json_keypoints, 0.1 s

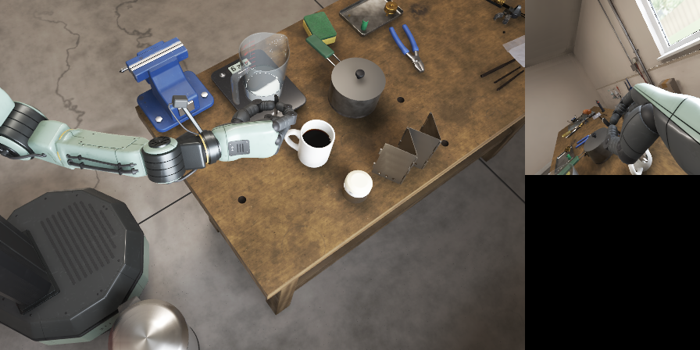R 638 -406 217, 86 41 -32, 48 -85 21, 0, tips 23 44 129, 25 65 131, 8 53 79, -13 50 71. Camera 273 -841 1008, 28 36 -89, 82 -58 2
{"arm": {"points": [535.5, -454.7, 255.1, 633.4, -397.1, 215.1, 643.0, -414.1, 219.3], "thumb": [22.6, 44.1, 129.0], "index": [25.3, 64.7, 131.0], "middle": [8.2, 53.4, 79.5], "ring": [-13.5, 50.4, 70.8]}}

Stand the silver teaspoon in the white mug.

{"arm": {"points": [548.6, -471.6, 242.4, 654.8, -419.3, 220.6, 662.5, -437.6, 223.0], "thumb": [23.3, 47.5, 127.0], "index": [25.8, 62.0, 128.9], "middle": [8.2, 53.4, 79.1], "ring": [-13.4, 50.4, 70.7]}}
